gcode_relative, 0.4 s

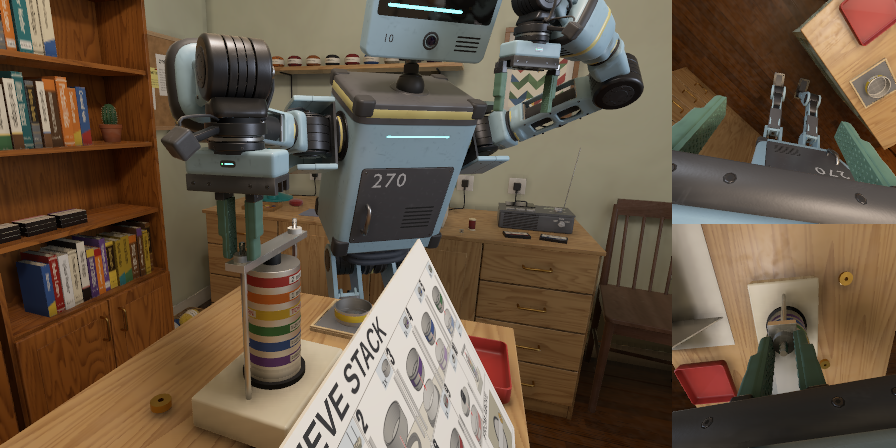R 572 -464 265, 0 0 -100, -51 -86 0, 21. L 339 136 456, 0 0 -100, 0 -100 0, 110. Base. Camera 1064 -498 421, -92 29 -25, 30 95 2

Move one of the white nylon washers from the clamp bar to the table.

T1 G91 G1 X-1.0 Y-1.2 Z35.2 A0.0 B0.0 C0.0 S10.0
